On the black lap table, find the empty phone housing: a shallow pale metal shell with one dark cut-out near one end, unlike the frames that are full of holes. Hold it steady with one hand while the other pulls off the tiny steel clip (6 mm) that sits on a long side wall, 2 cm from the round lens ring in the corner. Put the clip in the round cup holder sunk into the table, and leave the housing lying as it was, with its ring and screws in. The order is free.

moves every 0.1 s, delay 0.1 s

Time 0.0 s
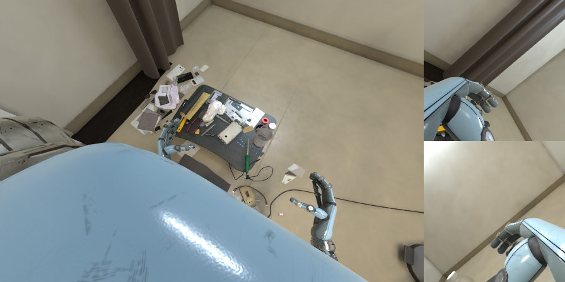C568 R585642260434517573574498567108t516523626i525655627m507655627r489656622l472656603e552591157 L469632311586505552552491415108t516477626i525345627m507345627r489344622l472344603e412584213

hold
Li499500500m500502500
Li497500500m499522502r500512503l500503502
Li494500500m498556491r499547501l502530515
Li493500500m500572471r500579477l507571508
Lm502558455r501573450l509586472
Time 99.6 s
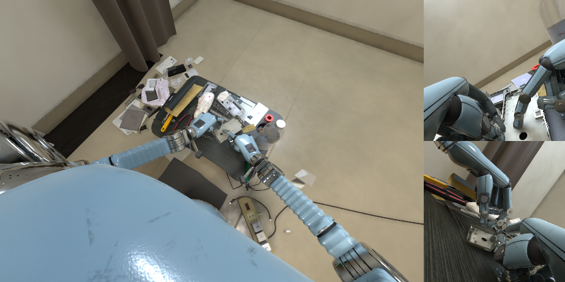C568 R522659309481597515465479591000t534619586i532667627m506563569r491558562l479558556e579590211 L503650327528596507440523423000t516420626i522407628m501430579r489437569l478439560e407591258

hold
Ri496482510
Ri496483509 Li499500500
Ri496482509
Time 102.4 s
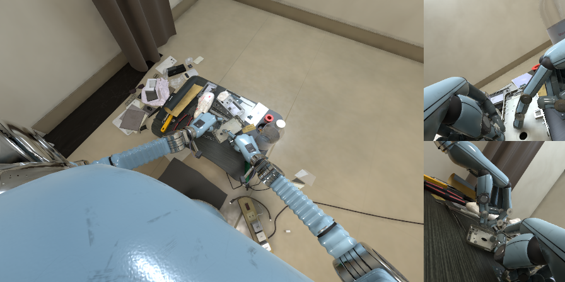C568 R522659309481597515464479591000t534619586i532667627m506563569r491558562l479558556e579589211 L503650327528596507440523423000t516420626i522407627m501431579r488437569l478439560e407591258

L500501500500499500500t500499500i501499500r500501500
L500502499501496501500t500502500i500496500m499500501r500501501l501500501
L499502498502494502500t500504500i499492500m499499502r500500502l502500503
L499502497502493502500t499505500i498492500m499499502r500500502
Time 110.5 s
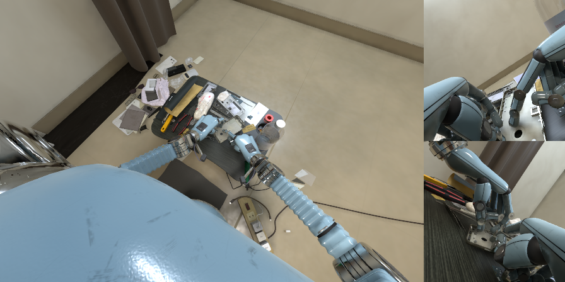C568 R523659309482597515465479591000t534619586i532667627m506563569r491558562l479558556e579589211 L504653327527596513444526421000t516425627i521395628m501430581r488437572l478440563e413595251

L500497500
L499495501499501500500
Ri496482509 L497495502497502500500t499501499
L497497502496503499500
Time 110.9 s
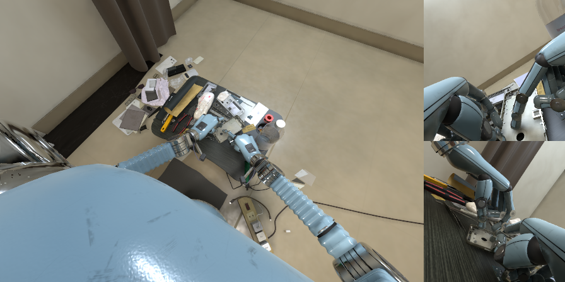C568 R522659309481597515464479591000t534619586i532667627m506563569r491558562l479558556e579589211 L504651327527596512443525422000t516425627i521395628m501430581r488437572l478440563e412594252

Ri496481509 L497498502496503499500
L498500502498502499500
L500500501
Ri496482508
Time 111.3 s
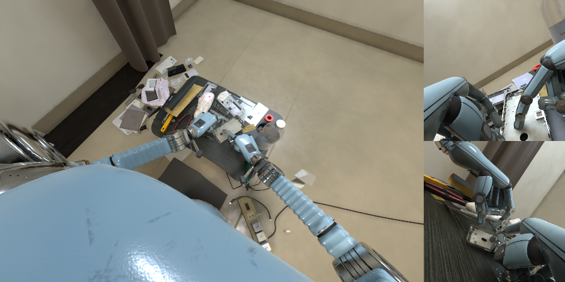C568 R523659309481597515465479591000t534619586i532666627m506563569r491558562l479558556e579589211 L503650328529596507441523423000t516426626i521395628m501430581r488437572l478440563e407591258

hold
Lt501500500
hold
hold
L500501500t500499500
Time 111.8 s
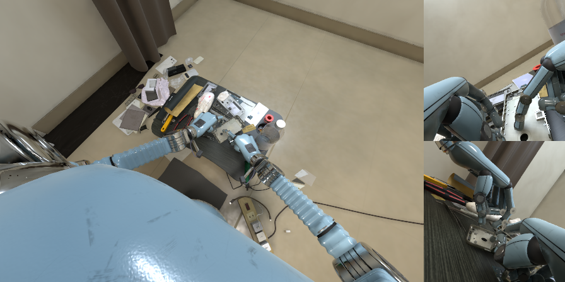C568 R522659309482597515465479591000t534619586i532666627m506563569r491558562l479558556e579590211 L503650328529596507441523423000t516426626i521395628m501430581r488437572l478440563e407591258

Ri496482509 Lt500499501
hold
hold
hold
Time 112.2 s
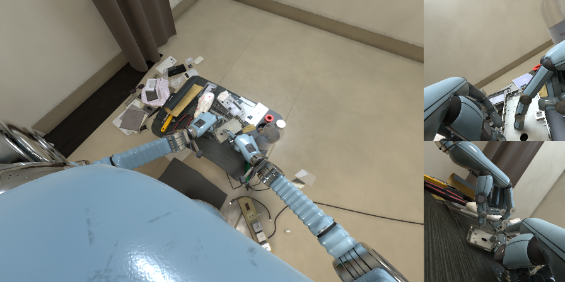C568 R523659309482597515465479591000t534619586i532666627m506563569r491558562l479558556e579590211 L503650328529596507441523423000t516426627i521395628m501430581r488437572l478440563e407591258

Ri496482509
hold
Lt500500499
hold
Ri496482510
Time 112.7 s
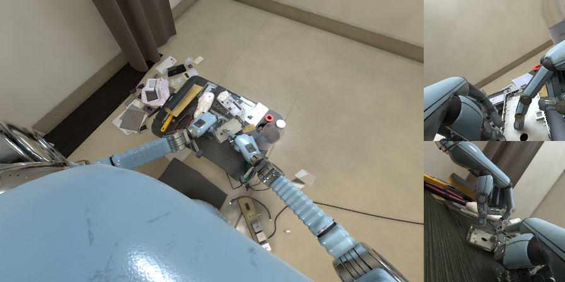C568 R523659309482597515465479591000t534619586i532667627m506563569r491558562l479558556e579590211 L503650328529596507441523423000t516425627i521395628m501430581r488437572l478440563e407591258

hold
hold
Lt499501500
hold
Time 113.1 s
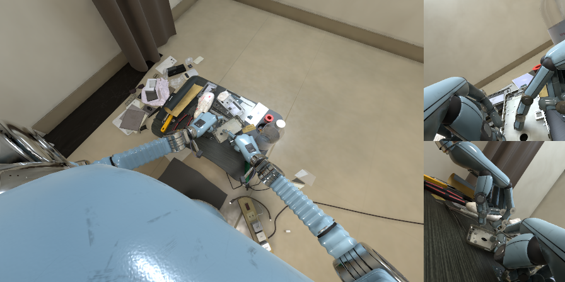C568 R523659309482597515465479591000t534619586i532667627m506563569r491558562l479558556e579589211 L503650328529596507441523423000t516425626i521395628m501430581r488437572l478440563e407591258

hold
Ri495482509
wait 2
Ri496482509 Lt501500501
hold
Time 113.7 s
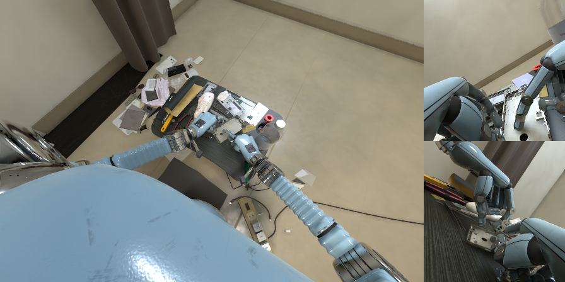C568 R522659309481597515464479591000t534619586i531667627m506563569r491558562l479558556e579589211 L503650328529596507441523423000t516426626i521395628m501430581r488437572l478440563e407591258

hold
Lt500499500
Ri496481509
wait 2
Ri496482508
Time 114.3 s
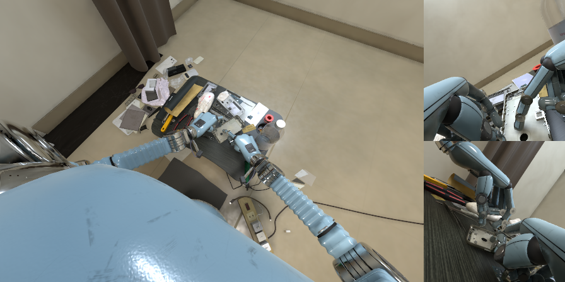C568 R522659309481597515464479591000t534619586i531667627m506563569r491558562l479558556e579589211 L503650328529596507441523423000t516426627i521395628m501430581r488437572l478440563e407591258

Lt500500499
hold
hold
hold
hold
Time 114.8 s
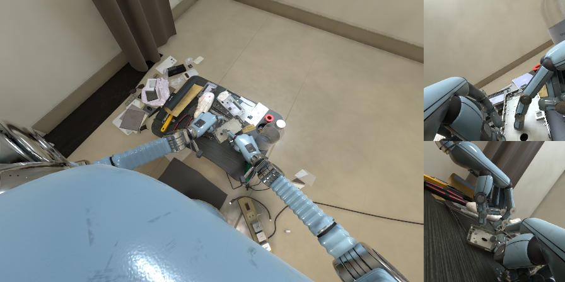C568 R522659309482597515465479591000t534619586i531667627m506563569r491558562l479558556e579589211 L503650328529596507441523423000t516425626i521395628m501430581r488437572l478440563e407591258

hold
Ri497482509 L503491503499502501500
L508480506498505502500e487485536
L518474507498510503500e489477557
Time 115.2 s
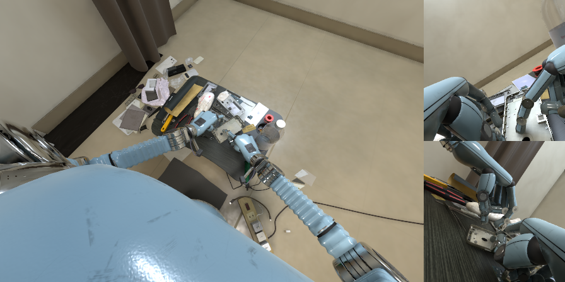C568 R522659309482597515465479591000t534619586i532667627m506563569r491558562l479558556e579589211 L504647328528596506439522424000t516426626i521395628m501430581r488437572l478440563e406590260

L526476507497514504500t499500501e497471569
Ri496482510 L530482507496516505500e508469572
L531489507495516506500e518469568
L532494506495516506500
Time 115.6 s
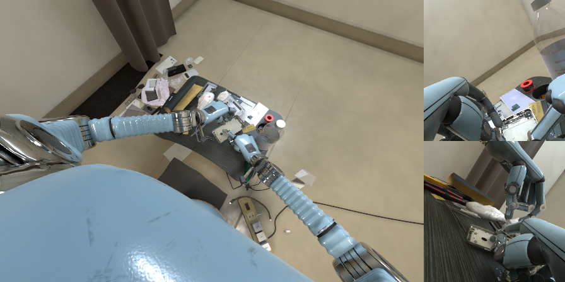C568 R523659309482597515465479591000t534619586i532667627m506563569r491558562l479558556e579589211 L515638331522598496424515437000t516426627i521395628m501430581r488437572l478440563e405579287

L533497505496517506500
L535501504496517506500t501500499
L535503504495516505500
L536506503495516505500
